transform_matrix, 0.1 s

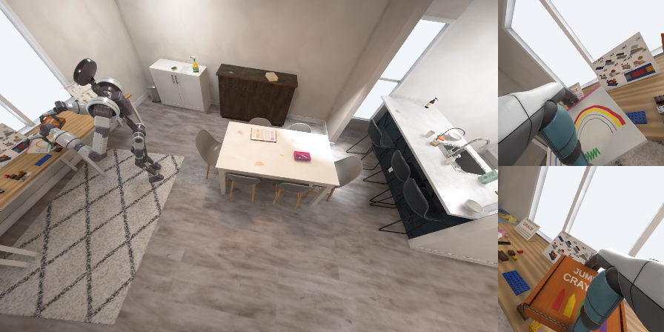R 733 -172 287, 32 12 -94, 94 -9 31, 119, tips 22 -20 148, 29 137 149, 6 136 153. L 734 175 283, 32 13 -94, -94 -8 -33, 119, tips 22 26 145, 30 -139 148, 6 -139 152. Base. Camera -808 1889 1660, -25 -56 -79, -95 30 8
right matrix: 0.050 0.945 0.324 0.733 0.988 -0.093 0.120 -0.172 0.143 0.315 -0.938 0.287; gripper: 0.119; thumb: 0.022 -0.020 0.148; index: 0.029 0.137 0.149; middle: 0.006 0.136 0.153
left matrix: 0.123 -0.940 0.317 0.734 -0.987 -0.084 0.134 0.175 -0.099 -0.329 -0.939 0.283; gripper: 0.119; thumb: 0.022 0.026 0.145; index: 0.030 -0.139 0.148; middle: 0.006 -0.139 0.152
base: 0.000 0.000 0.000

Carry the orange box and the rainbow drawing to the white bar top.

right matrix: 0.049 0.945 0.324 0.735 0.988 -0.094 0.126 -0.175 0.149 0.314 -0.938 0.286; thumb: 0.020 -0.010 0.150; index: 0.030 0.127 0.153; middle: 0.006 0.123 0.155
left matrix: 0.125 -0.941 0.314 0.736 -0.986 -0.084 0.141 0.172 -0.106 -0.328 -0.939 0.283; thumb: 0.019 0.017 0.147; index: 0.030 -0.124 0.153; middle: 0.006 -0.124 0.155
base: -0.001 0.002 0.011
